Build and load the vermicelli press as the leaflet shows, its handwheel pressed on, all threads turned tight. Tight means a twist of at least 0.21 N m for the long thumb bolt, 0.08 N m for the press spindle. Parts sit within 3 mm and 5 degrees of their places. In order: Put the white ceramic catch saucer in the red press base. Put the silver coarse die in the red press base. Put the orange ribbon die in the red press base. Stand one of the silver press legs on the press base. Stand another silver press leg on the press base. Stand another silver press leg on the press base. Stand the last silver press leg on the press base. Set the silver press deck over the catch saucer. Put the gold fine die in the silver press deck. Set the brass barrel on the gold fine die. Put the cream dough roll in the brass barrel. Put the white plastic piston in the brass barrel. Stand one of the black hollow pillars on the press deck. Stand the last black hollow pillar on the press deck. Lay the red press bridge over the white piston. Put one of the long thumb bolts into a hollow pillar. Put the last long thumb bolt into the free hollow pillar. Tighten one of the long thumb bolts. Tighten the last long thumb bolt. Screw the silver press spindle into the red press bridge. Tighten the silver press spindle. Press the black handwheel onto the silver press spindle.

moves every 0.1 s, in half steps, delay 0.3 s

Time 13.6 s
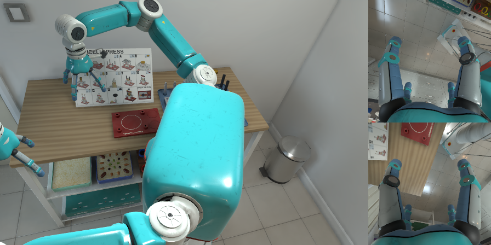C547 R425644424500600500481500402126t500427623i572500623m500572623r428500623e477596474 L407637331500600499519500598126t500573623i573500623m500427623r427500623e433608269

B494500499
B483500499
B476501496
B479501492
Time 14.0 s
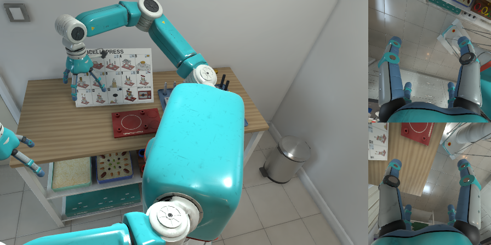C547 R425644424500600500481500402126t500427623i572500623m500572623r428500623e477596474 L407637331500600499519501598126t500573623i573500623m500427623r427500623e433608269

L503496500 B489501491
B497501486
B500502477
L498500501 B500501465
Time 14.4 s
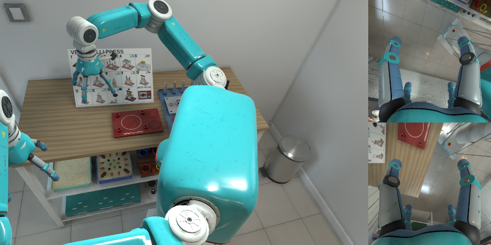C547 R435643422499600500481500402126t500427623i572500623m500572623r428500623e484596473 L417636328500600500518500598126t500573623i573500623m500427623r427500623e442608267

R512492499 B500500455
B500498446
R500500503 L498498504 B500497436
B500496426
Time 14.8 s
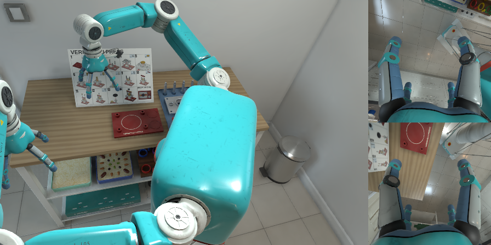C547 R439644429500600500473500404126t500427623i572500623m500572623r428500623e493596475 L413637338500600499526500596126t500573623i573500623m500427623r427500623e436609273

B500493425
B500490429
B501487432
B501485437
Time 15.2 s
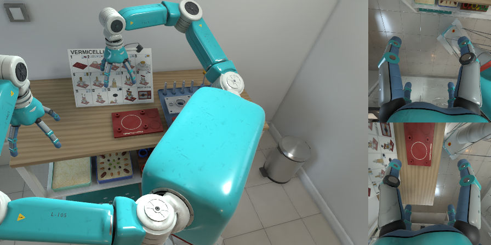C547 R454644446500600500455500411126t500427623i572500623m500572623r428500623e515596479 L411637361500600499545500589126t500573623i573500623m500427623r427500623e421608291

B501483447
B500481461
B500479473
B499477483
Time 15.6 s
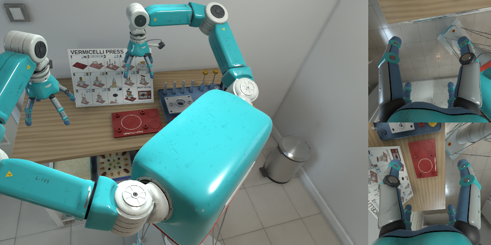C547 R470644457500600500439500421126t500427623i572500623m500572623r428500623e539596479 L412637382500600499560501580126t500573623i573500623m500427623r427500623e408608315

R502496499 L503498498
hold
L501496494
hold
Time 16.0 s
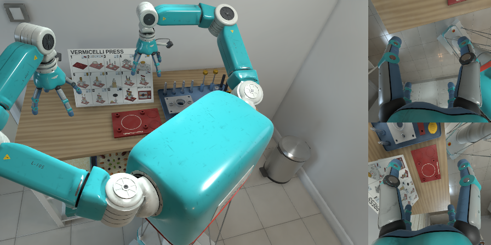C547 R478644463500600500432500426126t500427623i572500623m500572623r428500623e549596478 L413637393500600499567501574126t500573623i573500623m500427623r427500623e404608326

hold
hold
hold
R511484502500494500500 B500500500
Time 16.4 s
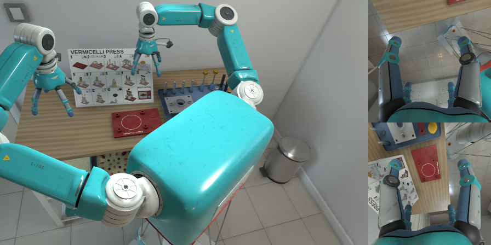C547 R478644462500600500432500426126t500427623i572500623m500572623r428500623e549596478 L413637392500600499567500574126t500573623i573500623m500427623r427500623e404608326

R524476510500488500500
R545498521500478500500
R566526526500468500500t500504500i496500500m500496500r504500500
R574542530500464500500t500512500i488500500m500488500r512500500
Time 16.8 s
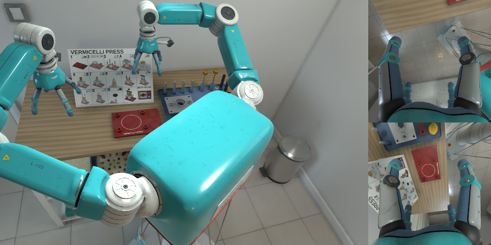C547 R479642463500600500435500424126t500427623i572500623m500572623r428500623e549595478 L413637392500600499567500574126t500573623i573500623m500427623r427500623e403608326

R572548531500462500500t500512500
R568552532500464500500t500504501i494500502m500494502r506500502
R568554529500464500500t500515502i477500502m500477502r523500502
R570552528500464500500t500499499i498500499m500498499r502500499
